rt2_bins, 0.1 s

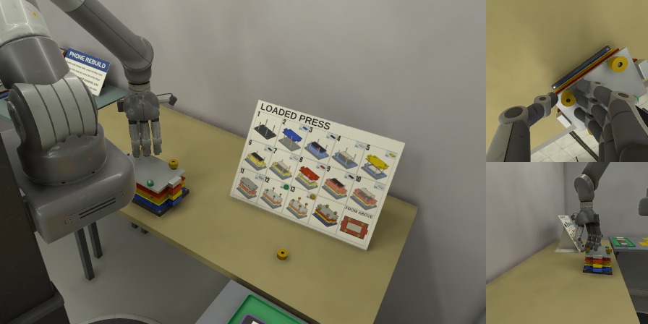R 371 240 120, -2 -4 -100, -43 -90 4, 32, tips 0 -29 176, 30 26 178, 0 27 178, -30 26 178. Base. Camera -145 -646 794, 60 55 -58, 71 -70 7

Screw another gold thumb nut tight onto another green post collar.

0 127 128 128 128 128 169 201 128 128 128 128 128 128 128 128 128 128 128 128 128 128 128
